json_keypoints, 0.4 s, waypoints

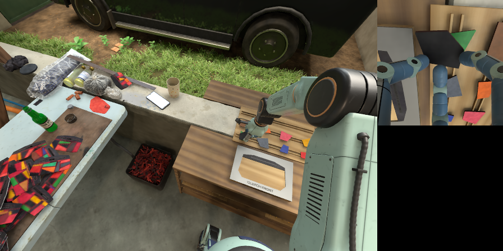R 528 118 72, 5 1 -100, 92 -39 4, 28, tips 0 -25 146, 30 20 148, 5 -3 136. Base. Camera 33 239 808, 49 22 -84, 42 -91 0
{"arm": {"points": [522.1, 117.5, 191.9, 505.5, 127.5, 71.1, 549.7, 109.0, 73.0], "thumb": [0.0, -24.8, 146.4], "index": [29.8, 19.5, 148.3], "middle": [4.6, -2.8, 135.5]}, "base": [0.0, 0.0, 0.000]}

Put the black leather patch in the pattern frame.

{"arm": {"points": [457.4, 105.6, 195.9, 444.7, 101.3, 75.5, 476.2, 110.8, 76.3], "thumb": [0.0, -21.0, 145.1], "index": [26.6, 15.6, 147.3], "middle": [4.7, -2.3, 135.2]}}
